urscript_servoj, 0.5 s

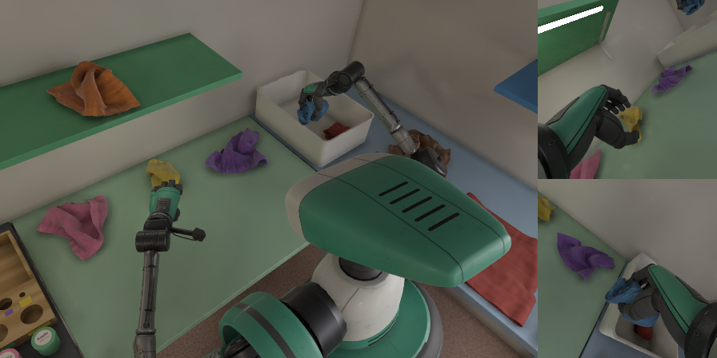R joints 57 62 -20 91 64 -84 10, 572 -425 233, -1 1 -100, 100 1 -1, 18, tips 15 30 125, 21 63 125, 4 64 125, -13 58 122, -28 60 109. L joints 33 36 -29 110 51 -38 -5, 582 69 127, 43 -38 -82, -63 52 -57, 49, tips 15 -15 124, 21 -79 125, 4 -80 125, -13 -80 122, -28 -82 109. Torso joints 214. Base. Camera -87 406 1015, 48 -50 -72, -65 -75 9
servoj([1.0008, 1.0869, -0.3511, 1.5877, 1.1103, -1.4697, 0.1739]) # right
rq_move(206) # right
set_thumb([0.015, 0.030, 0.125]) # right
set_index([0.021, 0.063, 0.125]) # right
set_middle([0.004, 0.064, 0.125]) # right
set_ring([-0.013, 0.058, 0.122]) # right
set_little([-0.028, 0.060, 0.109]) # right
servoj([0.5722, 0.6279, -0.4994, 1.9144, 0.8893, -0.6648, -0.0880]) # left
rq_move(124) # left
set_thumb([0.015, -0.015, 0.124]) # left
set_index([0.021, -0.079, 0.125]) # left
set_middle([0.004, -0.080, 0.125]) # left
set_ring([-0.013, -0.080, 0.122]) # left
set_little([-0.028, -0.082, 0.109]) # left
set_torso([0.214])
set_base([0.000, 0.000, 0.0000])

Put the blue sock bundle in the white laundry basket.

servoj([0.9998, 1.0881, -0.3503, 1.5892, 1.1108, -1.4696, 0.1746]) # right
rq_move(209) # right
set_thumb([0.015, 0.031, 0.125]) # right
set_middle([0.004, 0.064, 0.124]) # right
servoj([0.5714, 0.6283, -0.4990, 1.9158, 0.8883, -0.6649, -0.0873]) # left
set_little([-0.028, -0.081, 0.109]) # left
set_base([0.008, -0.011, 0.0001])
